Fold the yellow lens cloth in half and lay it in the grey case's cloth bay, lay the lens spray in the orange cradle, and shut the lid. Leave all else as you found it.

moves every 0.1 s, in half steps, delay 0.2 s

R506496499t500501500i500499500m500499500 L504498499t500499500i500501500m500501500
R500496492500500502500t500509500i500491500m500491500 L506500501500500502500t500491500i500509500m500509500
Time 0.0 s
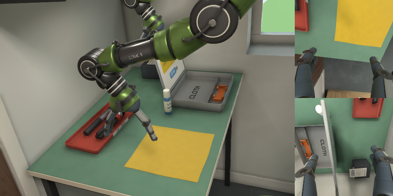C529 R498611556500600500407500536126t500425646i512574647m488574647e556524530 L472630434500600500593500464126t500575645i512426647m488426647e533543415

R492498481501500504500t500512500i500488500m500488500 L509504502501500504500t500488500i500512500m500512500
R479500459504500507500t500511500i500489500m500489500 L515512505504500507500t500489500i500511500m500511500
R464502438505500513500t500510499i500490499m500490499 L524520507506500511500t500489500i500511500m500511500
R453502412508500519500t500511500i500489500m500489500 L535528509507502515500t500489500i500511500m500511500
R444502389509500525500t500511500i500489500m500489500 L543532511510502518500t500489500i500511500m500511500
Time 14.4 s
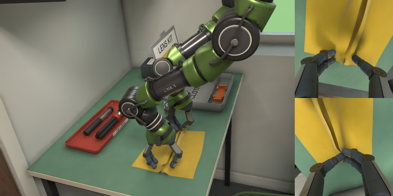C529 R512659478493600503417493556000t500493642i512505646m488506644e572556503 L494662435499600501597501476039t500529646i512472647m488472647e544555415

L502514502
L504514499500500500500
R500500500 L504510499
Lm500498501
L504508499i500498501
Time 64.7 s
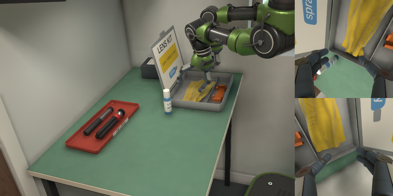C529 R552642579462589524424455547061t500460645i512539647m488538646e638573539 L530642530457589512586545476075t500547646i512454646m488454646e582573453

R498508498t500512500i500488500m500488500 L498508498499504496500
R496516499500500498500t500512500i500488500 L494516499496508491500
R492522500497500497500t500512500i500488500m500488500 L492520500495510487500
R489530498t500512500i500488500m500488500 L490524500494512483500
R489532498497500497500t500512500i500488500m500489500 L489528498494514481500
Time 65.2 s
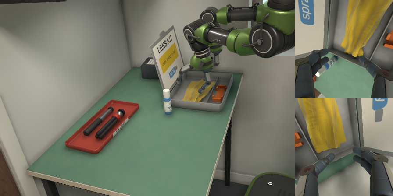C529 R551644579462589524424455547041t500470645i512529647m488529646e637573540 L530644530460591512587542473075t500547646i512454646m488454646e581573454

R489534498497500497500t500502500i500498500m500499500 L490528500494514481500
R489534498497500497500t500509497i500492498m500493498 L489530498494514481500
R488534501497500497500t500502500i500498500m500498500 L492530500494512483500
R486532501497500497500t500510497i500492498m500492498 L492532500494510483500
R486530503499500494500t500500502i500499501m500500501 L494534499495508485500
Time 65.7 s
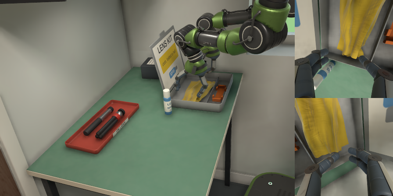C529 R549651579464591522423458548018t500483644i512517646m488518646e633572542 L528650530473596511588529463075t500547646i512454646m488454646e576572460

R486528503499500494500t500503499i500497499m500498499 L494534501495504485500
R488528502t500509496i500491497m500492498 L496534501493502487500
R488526502497500497500t500501500i500499500m500500501 L498530500496500489500
R492522502t500505499i500496499m500496500 L500526500496500491500
R494518501t500493503i500505502m500503502 L502520498
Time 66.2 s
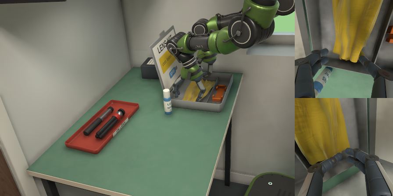C529 R546657580467592521422461549003t500491642i512510645m488512645e626570544 L526657530483598508589519459075t500547646i512454646m488454646e569569467

R498514500m500502501 L500514498497500497500
R498510500t500494502 L502510498
R496506501500500502500 L502506500
R494504501503500503500 L505506497500500500500
R488502502504500507500 L509504496
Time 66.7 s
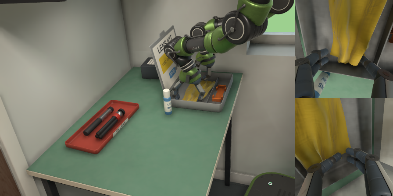C529 R545661581468593520421462549011t500485645i512513646m488514646e622569546 L526660530487599506590514458076t500547646i512454646m488454646e566567471

R483500506506500509500 L513504493
R479500507507500513500t500499501 L517504492
R477500507509500512500 L519504492t500503500
R477500507509500514500 L518504490t500505500
R477498507509500512500t500498501 L518502490
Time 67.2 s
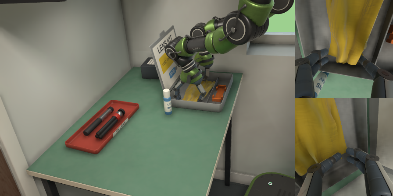C529 R542661582463590523424457548011t500486645i512514646m488514646e622568546 L528661530487599506590514458072t500544645i512454646m488454646e566568471

R482494504506500511500 L516498490t500507500
R488488502 L515490493500500502500t500507500
R498476500t500498501 L509476496503500503500t500506500
R507464496500500500500 L504462499504500507500t500501500
R523454493498500498500t500500499 L502452500505496513500t500498500
